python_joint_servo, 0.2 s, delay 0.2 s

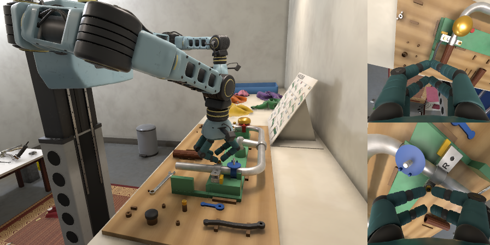R joints 81 24 -107 88 -93 66 31, 456 -64 73, -5 8 -99, -83 -56 0, 7, tips 19 -12 109, 19 12 109, -19 10 108, -19 -10 108. L joints 78 84 -84 115 -93 86 -45, 404 367 205, 0 0 -100, 25 -97 0, 0, tips 19 8 128, 19 -3 126, -19 -5 127, -19 6 127. Torso joints 748. Base. Camera 564 -675 364, -30 92 -26, 95 30 -6
right.servo_j([1.407, 0.419, -1.866, 1.529, -1.629, 1.158, 0.537])
right.gripper.move(0.007)
right.move_thumb(0.019, -0.012, 0.109)
right.move_index(0.019, 0.012, 0.109)
right.move_middle(-0.019, 0.010, 0.108)
right.move_ring(-0.019, -0.010, 0.108)
left.servo_j([1.363, 1.462, -1.458, 1.998, -1.626, 1.493, -0.780])
left.gripper.move(0.000)
left.move_thumb(0.019, 0.008, 0.128)
left.move_index(0.019, -0.003, 0.126)
left.move_middle(-0.019, -0.005, 0.127)
left.move_ring(-0.019, 0.006, 0.127)
torso.move(0.748)
base.move(0.000, 0.000, 0.000)

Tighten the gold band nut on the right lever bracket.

right.servo_j([1.437, 0.390, -1.904, 1.514, -1.605, 1.251, -0.572])
right.gripper.move(0.008)
right.move_index(0.019, 0.013, 0.109)
right.move_middle(-0.019, 0.011, 0.109)
right.move_ring(-0.019, -0.011, 0.109)
left.move_thumb(0.019, 0.003, 0.127)
left.move_index(0.019, 0.003, 0.123)
left.move_middle(-0.019, 0.002, 0.124)
left.move_ring(-0.019, -0.001, 0.124)
